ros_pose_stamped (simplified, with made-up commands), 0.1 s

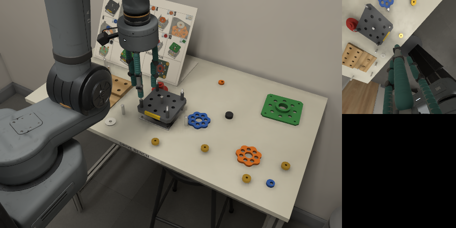R 430 -43 222, 0 -1 -100, -12 -99 1, 50. Base. Camera -147 -461 781, 63 36 -69, 49 -87 0
pose: {position: {x: 0.4298, y: -0.0428, z: 0.2216}, orientation: {x: 0.998, y: -0.061, z: -0.002, w: 0.005}}
gripper: {position: 0.0498}
base: {forward: 0.0000, left: 0.0000, turn_left: 0.000}

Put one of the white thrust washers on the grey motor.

pose: {position: {x: 0.4296, y: 0.0015, z: 0.1816}, orientation: {x: 0.997, y: -0.074, z: 0.000, w: 0.001}}
